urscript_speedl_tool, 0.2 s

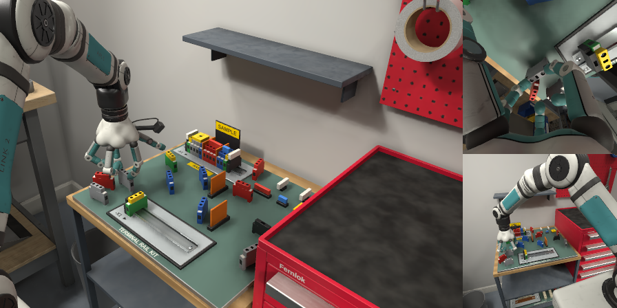R -258 579 893, 0 100 0, -71 0 -71, 104, tips 0 -126 122, 24 -8 148, 16 22 108, -16 22 108, -25 -8 148. Base. Camera 650, 1 50 86, 100 -3 0

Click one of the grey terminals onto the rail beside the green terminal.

speedl(in_tool([0.024, 0.007, -0.168, 0.00, 0.01, 0.31]), a=5)
rq_move(88)
set_thumb([0.000, 0.000, 0.000])
set_index([0.000, 0.000, 0.000])
set_middle([0.000, 0.000, 0.000])
set_ring([0.000, 0.000, 0.000])
set_little([0.000, 0.000, 0.000])
set_base([0.000, 0.000, 0.00])
